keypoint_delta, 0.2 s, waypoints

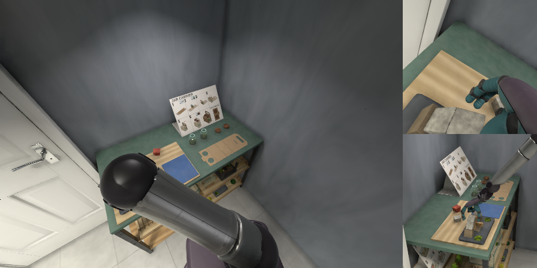R -382 728 371, -12 99 -8, -56 0 83, 71, tips 15 4 124, 24 90 125, 6 90 125, -10 40 65, -21 40 57. Camera 839, 0 71 71, 100 0 0

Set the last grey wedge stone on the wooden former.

R500498500502500496497500503t500500500i500501500m500500500r500500501l500500502
